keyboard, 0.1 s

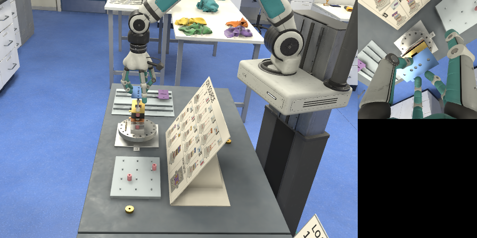R -110 581 1210, 0 100 0, -100 0 -6, 40, tips 0 -28 146, 90 -29 145, 13 23 146, -15 24 146, -89 -29 145. Base. Camera 793, 4 50 87, 100 -8 0

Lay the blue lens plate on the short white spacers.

> f3 x15
